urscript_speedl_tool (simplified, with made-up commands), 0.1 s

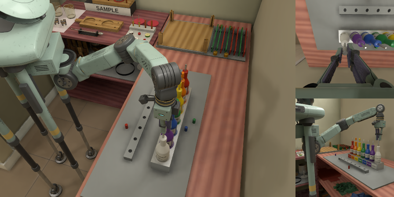R 35 694 488, 0 100 0, 31 0 95, 13. Base. Camera 981, -3 74 67, 100 4 0

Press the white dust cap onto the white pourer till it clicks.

speedl(in_tool([-0.004, -0.002, 0.074, 0.00, 0.00, 0.00]), a=5)
rq_move(254)
set_base([0.000, 0.000, 0.00])
